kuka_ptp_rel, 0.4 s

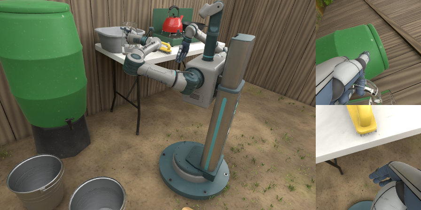R joints 131 97 85 134 65 127 -111, 357 -250 758, 0 70 -72, 40 -66 -64, 93, tips 15 -10 122, 21 103 119, 4 105 123, -13 105 119, -28 101 98. L joints 109 36 88 115 -29 111 -23, 606 45 961, 86 -41 31, -46 -88 11, 0, tips 54 -100 78, 21 -35 77, 5 -27 57, -11 -24 49, -26 -31 60. Torso joints 440. Camera -266 1083 1205, 43 -74 -51, -85 -53 6

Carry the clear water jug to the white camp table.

R: PTP_REL {A1 -0.04, A2 0.05, A3 -0.07, A4 0.11, A5 0.00, A6 -0.13, A7 0.11}
L: PTP_REL {A1 -2.19, A2 -11.96, A3 1.49, A4 -6.73, A5 -1.25, A6 -1.34, A7 2.18}
SET_torso({t1 0.8})
